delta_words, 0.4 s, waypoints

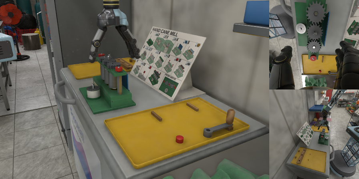R -86 218 865, 0 100 -1, 91 0 42, 151, tips 0 -88 178, 30 92 177, 0 86 179, -30 93 177. Base. Camera 1286, 0 39 92, 100 0 0

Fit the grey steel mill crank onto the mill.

R right 11 up 5 near 7 ccw 3 open 1t500499498i500495501m500500499r500494501 B500500500
